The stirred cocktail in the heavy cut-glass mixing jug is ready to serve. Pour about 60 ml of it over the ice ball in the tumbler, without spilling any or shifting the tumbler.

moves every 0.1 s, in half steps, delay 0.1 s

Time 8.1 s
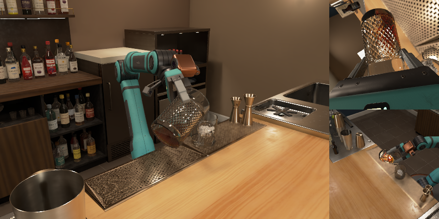C519 R515563425528545415509587549093

hold
R500496500
R498496499497500503500
hold
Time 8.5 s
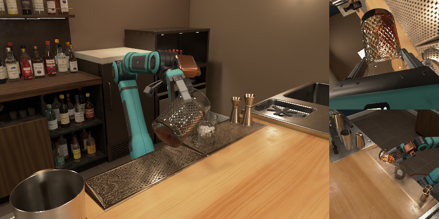C519 R516563425527544414508588547093

hold
R498496499497500501500
hold
hold
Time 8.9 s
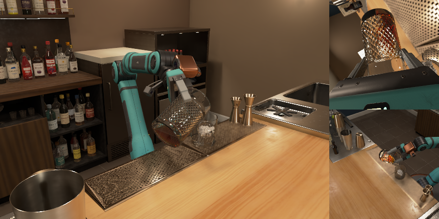C519 R516563425527544414507588547093

hold
hold
hold
hold
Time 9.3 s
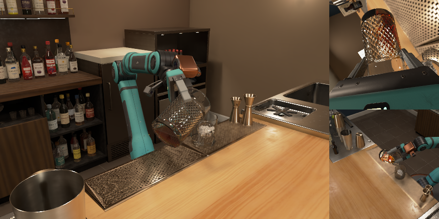C519 R516563425527544414507588547093

hold
hold
hold
hold
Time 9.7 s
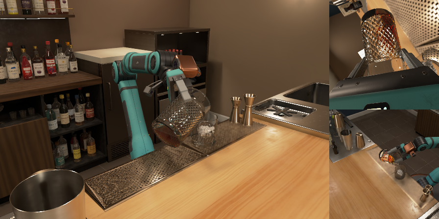C519 R516563425527544414507588547093

hold
hold
R500496500497500503500
R500496500494500504500
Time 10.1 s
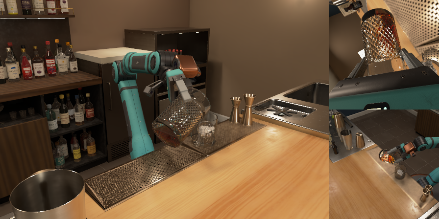C519 R516563425527544414507588547093

R500496500491500507500
R502496501487500510500
R503494503484500513500
R502492505483500515500
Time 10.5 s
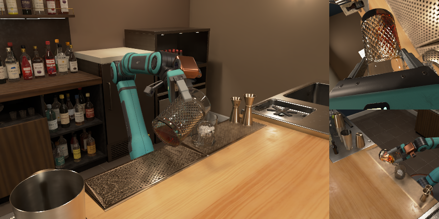C519 R516563425526541413505590544093

R504490506483498515500
R504486506484498513500
R505488504487500512500
R503488503487500510500
